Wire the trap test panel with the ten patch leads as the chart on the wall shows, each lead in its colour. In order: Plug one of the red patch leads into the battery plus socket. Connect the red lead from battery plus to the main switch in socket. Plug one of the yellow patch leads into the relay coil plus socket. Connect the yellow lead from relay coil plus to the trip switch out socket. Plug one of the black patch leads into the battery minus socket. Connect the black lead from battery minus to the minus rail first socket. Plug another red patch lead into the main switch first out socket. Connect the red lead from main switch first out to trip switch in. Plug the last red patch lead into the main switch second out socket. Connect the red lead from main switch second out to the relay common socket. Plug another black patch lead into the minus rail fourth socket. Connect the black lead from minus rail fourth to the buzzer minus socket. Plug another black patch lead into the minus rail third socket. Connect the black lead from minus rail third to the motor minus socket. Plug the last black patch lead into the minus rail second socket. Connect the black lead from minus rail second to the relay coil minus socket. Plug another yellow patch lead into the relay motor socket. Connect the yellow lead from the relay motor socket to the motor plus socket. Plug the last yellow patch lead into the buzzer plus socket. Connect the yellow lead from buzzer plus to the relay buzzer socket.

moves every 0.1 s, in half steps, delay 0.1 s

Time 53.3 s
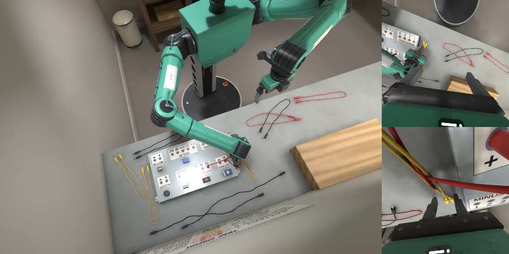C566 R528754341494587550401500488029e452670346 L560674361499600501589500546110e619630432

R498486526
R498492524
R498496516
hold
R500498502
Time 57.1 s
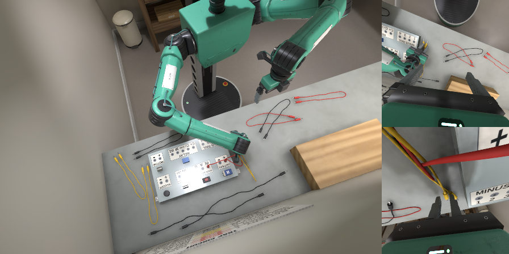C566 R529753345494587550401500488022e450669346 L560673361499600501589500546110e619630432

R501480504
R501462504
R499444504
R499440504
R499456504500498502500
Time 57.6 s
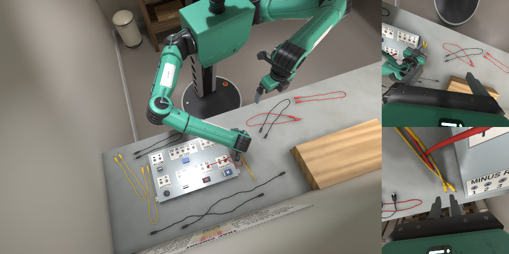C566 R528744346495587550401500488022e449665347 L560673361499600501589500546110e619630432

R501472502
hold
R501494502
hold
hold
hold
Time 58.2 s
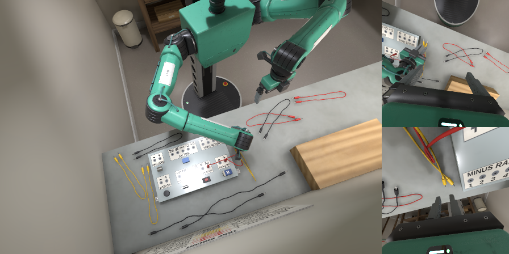C566 R529739346493587549401500488022e448663347 L560674361499600501589500546110e619630432

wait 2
R496500524500500500497
R493502544
R492514548
R494530540
R498550524
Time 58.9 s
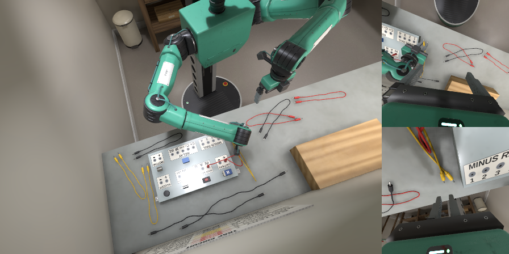C566 R528741352494587549401500488019e446662348 L560673361499600501589500546110e619630432

R500560508e516526494
R501558496
R503544486
R506524477
R505508470
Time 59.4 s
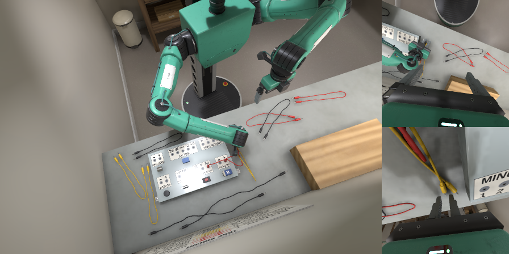C566 R527755354493586550401500487019e448669346 L560674360499600501589500546110e619630432

R505498470
R504498476
R502500484
R502502492
R501502496
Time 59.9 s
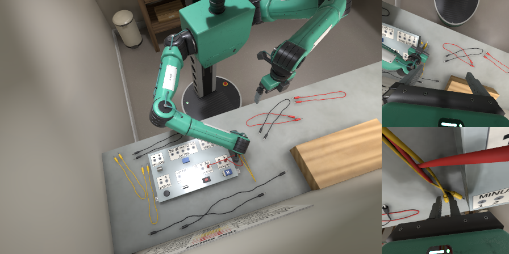C566 R528756347493586550401500487019e451671346 L560673361499600501589500546110e619630432

R500502498499500498500
hold
hold
R500502498498500500481
hold
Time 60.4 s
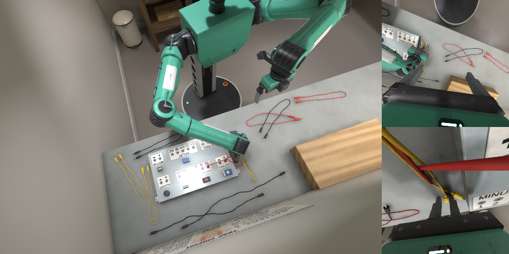C566 R528756346494586550401500487019e451671346 L560673361499600501589500546110e619631432

hold
hold
hold
hold
R500474502
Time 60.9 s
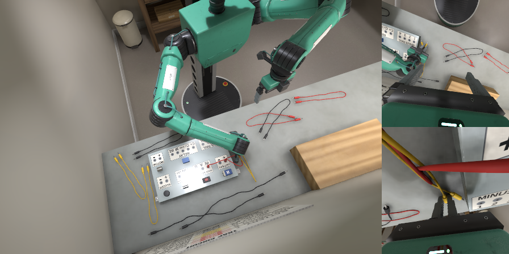C566 R528756346494586550401500487010e451671346 L560673361499600501589500546110e619631432

R494442501
R487410501499498498500
R485394502496496493500e466448514
R480396497486490474500
R475410492474482456500
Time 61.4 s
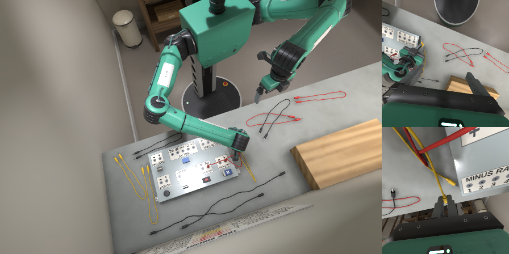C566 R526740345496588548401503486010e444663348 L560673361499600501589500546110e619630432

R462428487465476448500
R450440484460474445500
R439456481456474446500
R431468479451474449500
R425480478447474454500
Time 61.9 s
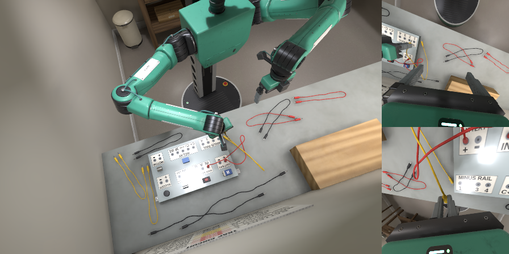C566 R515722341531593520416537459010e410662360 L560673361499600501589500546110e619630432

R423488477443476457500
R421494477439478462500
R421496477436480466500
R425502478434482467500
R429510480435486472500
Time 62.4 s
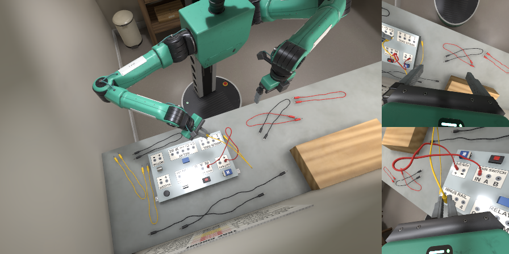C566 R494719334563576484444531423010e378679387 L560673361499600501589500546110e619631432

R438520483443490480500e451546601
R450528486452494484500
R465540491471498491500
R474552496488500497500
R484552498
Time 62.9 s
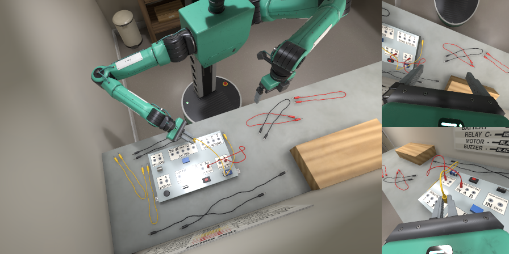C566 R479725330577550460454501411010e366690411 L560673361499600501589500546110e619630432

R492546500
R495536503
R497524503
R500512502
R501502502
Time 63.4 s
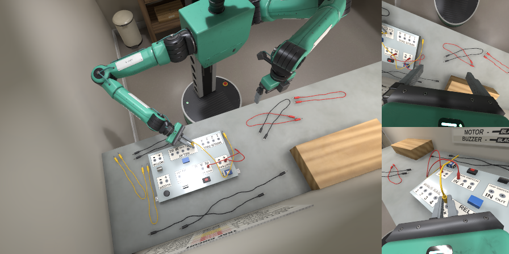C566 R476736329577550460454500411010e365690411 L560674361499600501589500546110e619630432

hold
hold
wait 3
R503502503502500507500
R505506503507500514500
R503510503505500512500
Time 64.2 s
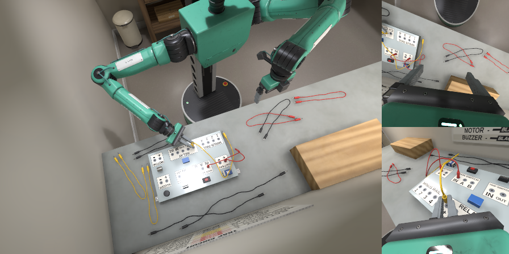C566 R476738329576551460454500411010e366690411 L560673361500600501589500546110e619630432

R501512502
R500512502
R501512502
R501516502
R501516502
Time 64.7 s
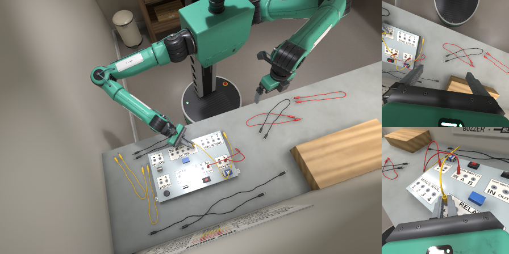C566 R477741329573556461454500411010e367688408 L560673361500600501589500546110e619630432

R501518502
R501518502
R501516502501500502500
R501518502
R501518502
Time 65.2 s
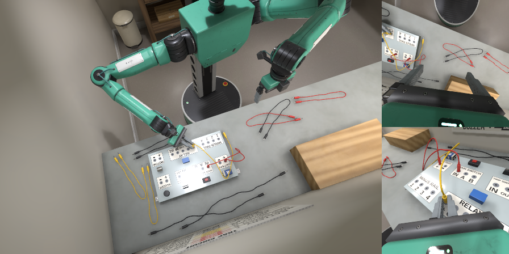C566 R476744330574555461454499411010e367688407 L560673361499600501589500546110e619630432

hold
hold
R501502502
R501496502
R501494502
hold
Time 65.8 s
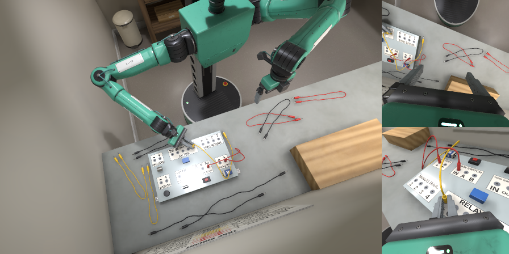C566 R477745329573557462454500411010e367688407 L560674360499600501589500546110e619631432

hold
R501494502498500500510
R501494502498500500507
hold
hold
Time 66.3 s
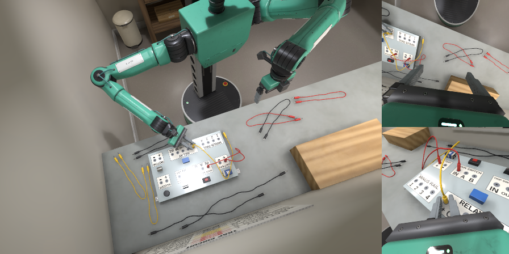C566 R477744329573557461454499411017e367688407 L560673361499600501589500546110e619630432

R495494505
R487488509e493512519
R480480516
R471470520
R466466522
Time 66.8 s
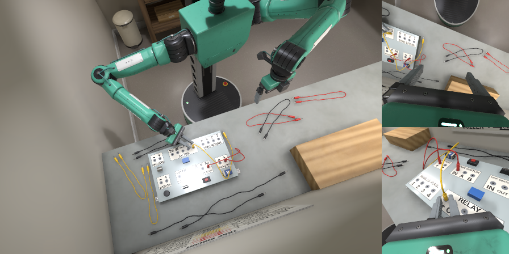C566 R473742331573557461454499411017e366690411 L560674361499600501589500546110e619631432

R466464522
R466460521
R468458521
R474446520504500501500e496520534
R481426520507500504500
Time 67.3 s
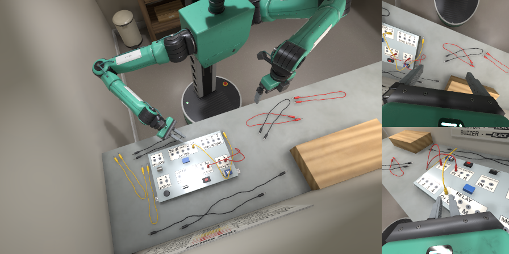C566 R464732336573557461453499412017e362694425 L560673361499600501589500546110e619631432

R504426517522502512500
R541448518541508525500
R570472515553514536500
R583490516556516540500
R586496519554518542500
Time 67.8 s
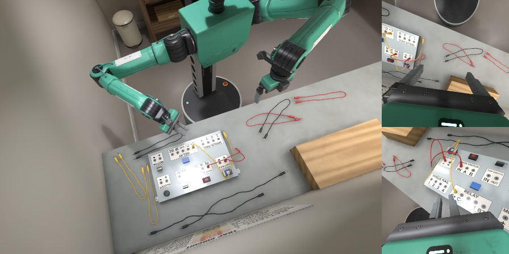C566 R472718340557579479445517418017e365688412 L560674361500600501589500546110e619631432

R586500519549522543500
R587500521546524546500e622440347
R587500521545524550500e637436361
R586498519541524553500e649440378
R584500520538524555500e659448397
